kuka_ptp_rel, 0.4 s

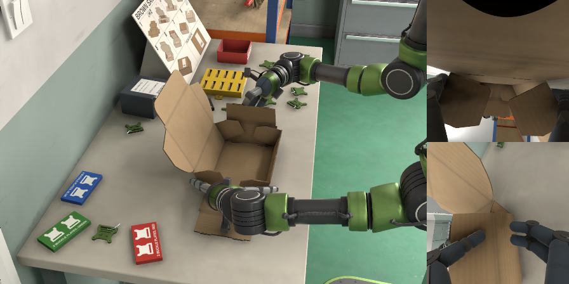R joints 24 -2 83 94 -93 62, 521 -176 74, 51 66 -55, 2 -64 -76, 36, tips 0 -27 130, 12 26 131, -12 26 131. L joints 5 -6 86 68 -49 166, 483 59 22, 2 -86 -50, 100 2 0, 126, tips 0 103 127, 12 -86 139, -12 -100 130. Torso joints 686. Base. Camera 278 985 868, 21 -77 -60, -97 -26 -1

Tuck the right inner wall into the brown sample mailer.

R: GRIP(37.2)
R: SET_thumb({thumb_x 0.0, thumb_y -1.0, thumb_z 0.4})
L: PTP_REL {A1 -0.40, A2 0.00, A3 0.06, A4 -0.11, A5 0.34, A6 0.27}
L: SET_thumb({thumb_x 0.0, thumb_y -19.7, thumb_z 13.3})
L: SET_index({index_x 0.0, index_y 16.9, index_z 5.8})
L: SET_middle({middle_x 0.0, middle_y 20.3, middle_z 13.2})
